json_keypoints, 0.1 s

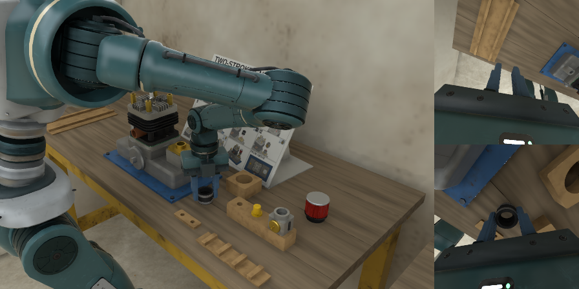R 319 -184 35, 0 0 -100, 87 -49 0, 39. L 315 471 261, 1 -1 -100, 23 -97 1, 22. Base. Camera -237 -821 619, 61 65 -46, 73 -69 0
{"right": {"points": [318.8, -184.2, 154.8, 292.9, -169.1, 34.9, 344.6, -198.1, 34.8]}, "left": {"points": [314.7, 471.9, 381.5, 320.0, 450.4, 261.7, 310.6, 490.9, 261.2]}, "base": [0.0, 0.0, 0.000]}

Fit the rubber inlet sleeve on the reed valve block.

{"right": {"points": [322.3, -174.8, 194.8, 300.4, -162.1, 74.9, 343.7, -186.4, 74.7]}}
